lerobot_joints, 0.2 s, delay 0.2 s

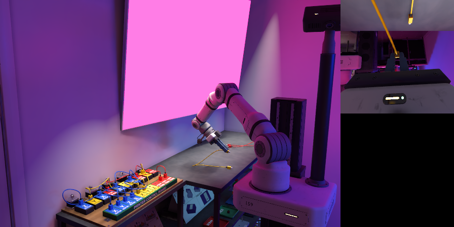R joints 125 58 71 -32 90 -34, -347 -383 132, -12 75 -65, -98 -17 -2, 11. Torso joints 557. Base. Camera 1260 349 654, -81 -56 -18, -57 82 0
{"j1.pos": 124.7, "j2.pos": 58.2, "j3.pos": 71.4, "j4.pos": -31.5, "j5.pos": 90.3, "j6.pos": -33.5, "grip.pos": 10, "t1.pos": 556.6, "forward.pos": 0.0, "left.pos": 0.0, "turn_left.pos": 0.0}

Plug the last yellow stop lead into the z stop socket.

{"j1.pos": 126.4, "j2.pos": 48.9, "j3.pos": 69.0, "j4.pos": -23.9, "j5.pos": 97.5, "j6.pos": -30.1, "grip.pos": 0, "t1.pos": 556.6, "forward.pos": -0.1, "left.pos": 0.1, "turn_left.pos": 0.0}
